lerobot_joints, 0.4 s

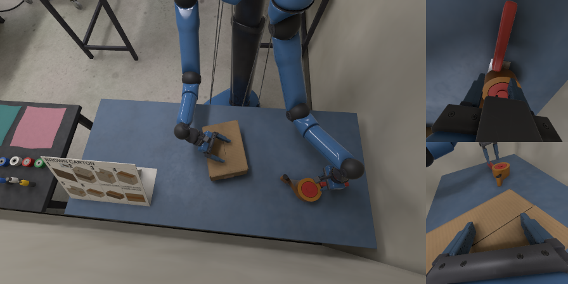R joints -24 29 78 57 -87 111, 518 186 122, -16 84 -51, 98 19 0, 94. L joints 52 37 75 4 -110 69, 441 650 85, 7 0 -100, 87 48 6, 50. Torso joints 619. Base. Camera 782 330 1067, -28 -21 -94, -47 88 -6
{"right_j1.pos": -24.3, "right_j2.pos": 28.7, "right_j3.pos": 77.7, "right_j4.pos": 56.7, "right_j5.pos": -87.4, "right_j6.pos": 110.8, "right_grip.pos": 100, "left_j1.pos": 51.6, "left_j2.pos": 37.4, "left_j3.pos": 75.5, "left_j4.pos": 3.7, "left_j5.pos": -110.5, "left_j6.pos": 68.7, "left_grip.pos": 54, "t1.pos": 618.8, "forward.pos": 0.0, "left.pos": 0.0, "turn_left.pos": 0.0}

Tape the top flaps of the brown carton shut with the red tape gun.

{"right_j1.pos": -24.4, "right_j2.pos": 28.7, "right_j3.pos": 76.8, "right_j4.pos": 55.8, "right_j5.pos": -87.2, "right_j6.pos": 110.5, "right_grip.pos": 100, "left_j1.pos": 52.4, "left_j2.pos": 40.8, "left_j3.pos": 68.5, "left_j4.pos": -0.5, "left_j5.pos": -109.3, "left_j6.pos": 65.6, "left_grip.pos": 50, "t1.pos": 618.2, "forward.pos": 0.0, "left.pos": 0.0, "turn_left.pos": 0.0}
